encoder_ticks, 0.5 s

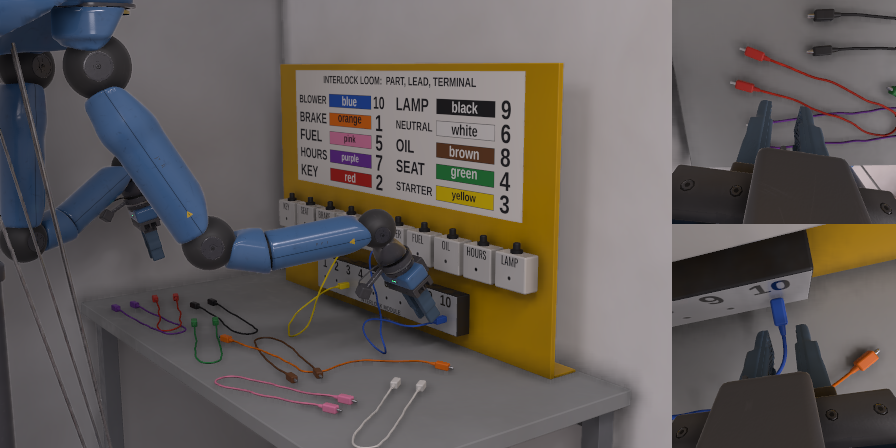R joints 18 23 75 10 -65 -18, 675 -371 88, 55 -1 -83, -3 -100 0, 24. L joints 19 -12 132 7 -107 -26, 375 290 135, 25 -4 -97, -17 -98 0, 24. Torso joints 774. Base. Camera -450 -1723 596, 55 82 -18, 83 -56 -2
2253,2310,2897,2164,1303,1843,24,2268,1909,3550,2133,833,1748,24,774,0,0,2048

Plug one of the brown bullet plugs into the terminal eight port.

2168,2136,3193,1868,1167,2356,24,2266,1910,3549,2132,833,1749,24,774,0,0,2048
